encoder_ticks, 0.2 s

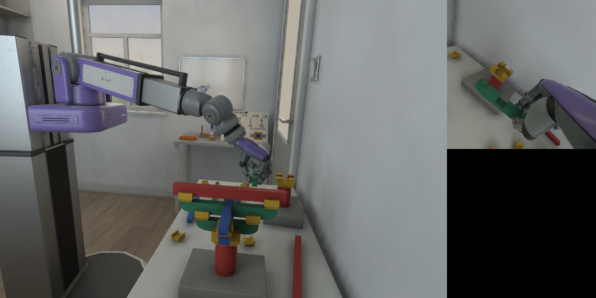R joints 32 80 125 22 -46 -33, 673 -313 904, 3 3 -100, 99 -16 2, 11, tips 15 34 122, 24 60 122, 6 60 123, -8 29 64, -17 31 56. Torso joints 711. Base. Camera 539 -983 1149, 5 97 -23, 100 -5 4
2413,2953,125,2298,1522,1674,11,15,34,122,24,60,122,6,60,123,-8,29,64,-17,31,56,711,0,0,2048

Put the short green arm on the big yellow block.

2379,2986,155,2287,1495,1742,0,17,51,115,22,52,120,6,50,119,-8,29,63,-16,31,57,711,0,0,2048
